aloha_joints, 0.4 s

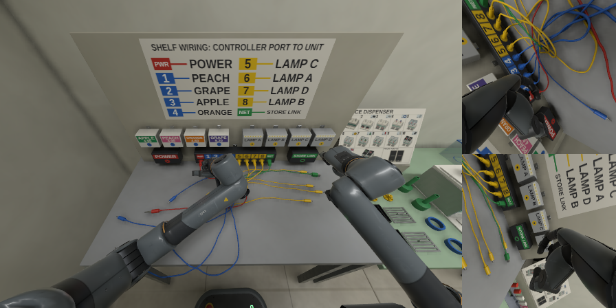R joints -13 45 -1 142 4 -77 8, 473 -376 210, 26 -53 -81, 96 22 17, 16, tips 17 24 108, 26 68 109, 6 44 75, -13 40 67. L joints 26 13 -48 104 -22 -104 -23, 534 118 133, 26 86 -43, -72 47 51, 16, tips 17 -24 108, 26 -69 109, 6 -44 75, -13 -40 67. Torso joints 703. Base. Camera 132 -2 621, 71 -2 -70, -3 -100 0
[0.445, 0.226, -0.840, 1.811, -0.390, -1.821, -0.399, 0.16, 0.017, -0.024, 0.108, 0.026, -0.069, 0.109, 0.006, -0.044, 0.075, -0.013, -0.040, 0.067, -0.234, 0.788, -0.017, 2.480, 0.074, -1.335, 0.141, 0.17, 0.017, 0.024, 0.108, 0.026, 0.068, 0.109, 0.006, 0.044, 0.075, -0.013, 0.040, 0.067, 0.703, 0.000, 0.000, 0.000]

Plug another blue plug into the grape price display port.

[0.341, 0.216, -0.764, 1.822, -0.563, -1.816, -0.061, 0.16, 0.017, -0.024, 0.108, 0.026, -0.069, 0.109, 0.006, -0.044, 0.075, -0.013, -0.040, 0.067, -0.234, 0.788, -0.018, 2.481, 0.073, -1.336, 0.142, 0.17, 0.017, 0.024, 0.108, 0.026, 0.068, 0.109, 0.006, 0.044, 0.074, -0.013, 0.041, 0.066, 0.703, 0.000, 0.000, 0.000]
